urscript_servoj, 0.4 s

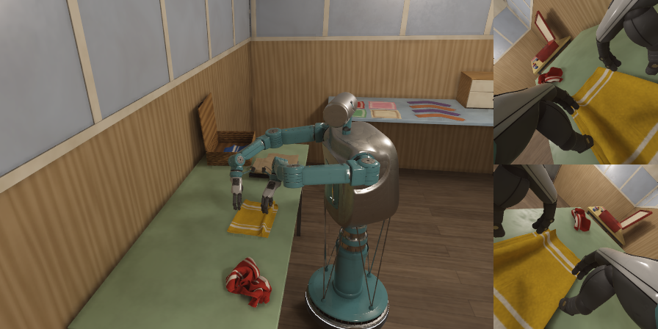R joints 92 20 -93 61 113 -53 -44, 601 -45 70, -3 1 -100, 25 97 1, 52, tips 15 14 124, 21 80 125, 4 80 125. L joints 99 -2 -105 92 70 -108 154, 464 13 73, 4 -1 -100, -52 -86 -1, 57, tips 15 -11 124, 21 -83 125, 4 -83 125. Torso joints 253. Base. Camera 701 1531 1040, -8 -90 -43, -99 11 -3
servoj([1.6042, 0.3416, -1.6272, 1.0620, 1.9773, -0.9229, -0.7756]) # right
rq_move(118) # right
set_thumb([0.015, 0.014, 0.124]) # right
set_index([0.021, 0.080, 0.125]) # right
set_middle([0.004, 0.080, 0.125]) # right
servoj([1.7260, -0.0307, -1.8312, 1.6126, 1.2192, -1.8870, 2.6815]) # left
rq_move(104) # left
set_thumb([0.015, -0.011, 0.124]) # left
set_index([0.021, -0.083, 0.125]) # left
set_middle([0.004, -0.083, 0.125]) # left
set_torso([0.253])
set_base([0.000, 0.000, 0.0000])

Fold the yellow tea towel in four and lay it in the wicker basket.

servoj([1.5738, 0.3319, -1.6287, 1.0435, 1.9666, -0.8997, -0.7861]) # right
rq_move(117) # right
set_thumb([0.015, 0.013, 0.124]) # right
servoj([1.6843, -0.0341, -1.8371, 1.5925, 1.1772, -1.8815, 2.6758]) # left
rq_move(140) # left
set_thumb([0.015, -0.013, 0.124]) # left
set_index([0.021, -0.079, 0.125]) # left
set_middle([0.004, -0.081, 0.125]) # left
set_base([0.000, 0.000, 0.0001])
